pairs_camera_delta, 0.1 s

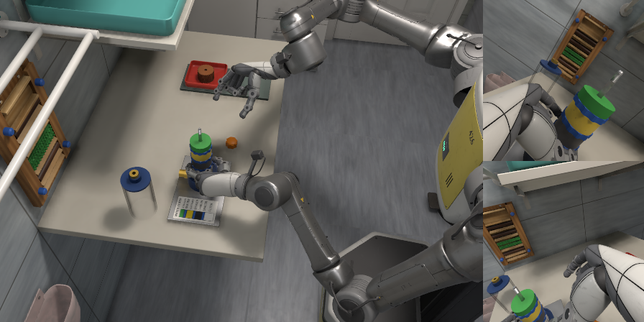R -30 -146 1134, -49 84 21, -73 -53 43, 50, tips 11 5 134, 16 96 135, 7 47 80, -11 44 71. L -106 6 1186, -37 -44 82, 92 -31 24, 34, tips 13 -16 134, 17 -82 135, 7 -49 68, -11 -47 60. Camera 1033, 3 -62 -79

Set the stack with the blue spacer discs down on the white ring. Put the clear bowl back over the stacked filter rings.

R: position x=+0 y=+2 z=+7 rotation rx=+2.0 ry=-0.4 rz=-1.6 grip=-8 thumb thumb_x=+1 thumb_y=+7 thumb_z=+0 index index_x=+0 index_y=-7 index_z=+0 middle middle_x=+0 middle_y=+0 middle_z=+0 ring ring_x=+0 ring_y=+0 ring_z=+0 | L: position x=+0 y=+0 z=+1 rotation rx=+0.0 ry=+0.0 rz=-0.1 grip=+1 thumb thumb_x=+0 thumb_y=+0 thumb_z=+0 index index_x=+0 index_y=+0 index_z=+0 middle middle_x=+0 middle_y=+1 middle_z=+1 ring ring_x=+0 ring_y=+1 ring_z=+1
